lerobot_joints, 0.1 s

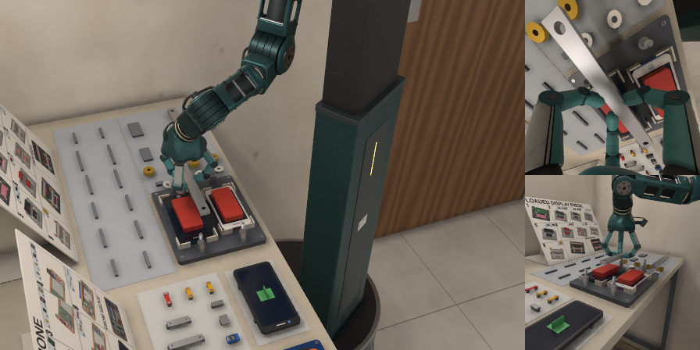R joints -96 10 85 -40 -100 -86, 116 352 66, 1 0 -100, -100 7 -1, 26, tips 0 -21 135, 21 12 136, -16 9 135. Torso joints 825. Base. Camera -661 1200 1030, 43 -64 -63, -82 -58 3
{"j1.pos": -95.8, "j2.pos": 10.3, "j3.pos": 84.7, "j4.pos": -40.4, "j5.pos": -100.2, "j6.pos": -85.9, "grip.pos": 18, "thumb_x.pos": 0.0, "thumb_y.pos": -20.8, "thumb_z.pos": 134.9, "index_x.pos": 21.3, "index_y.pos": 12.3, "index_z.pos": 136.1, "middle_x.pos": -16.4, "middle_y.pos": 9.5, "middle_z.pos": 135.3, "t1.pos": 825.4, "forward.pos": 0.0, "left.pos": 0.0, "turn_left.pos": 0.0}

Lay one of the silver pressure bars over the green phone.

{"j1.pos": -98.8, "j2.pos": 18.0, "j3.pos": 74.0, "j4.pos": -39.4, "j5.pos": -99.9, "j6.pos": -81.0, "grip.pos": 8, "thumb_x.pos": 0.0, "thumb_y.pos": -18.6, "thumb_z.pos": 133.7, "index_x.pos": 13.6, "index_y.pos": 8.3, "index_z.pos": 132.3, "middle_x.pos": -11.1, "middle_y.pos": 6.5, "middle_z.pos": 131.9, "t1.pos": 825.4, "forward.pos": 0.3, "left.pos": 0.0, "turn_left.pos": 0.0}
